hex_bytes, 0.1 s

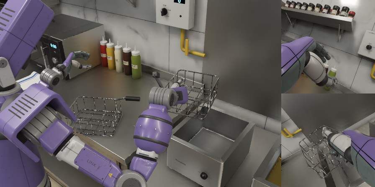R 90 605 944, -27 56 78, 96 9 26, 0, tips 65 95 79, 22 50 79, 5 49 64, -13 43 52. L -292 601 1278, 84 33 42, 22 50 -84, 50, tips 15 -14 124, 21 -79 126, 4 -79 125, -12 -79 122. Camera 1809, -3 53 84, 100 5 0

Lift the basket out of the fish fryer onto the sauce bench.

8F07DE8C586B7DE79FFFF8008008008007EE7F08008008008008008007AD87F83D7D87288699177F488E8198007EB80D80081F80D800800800
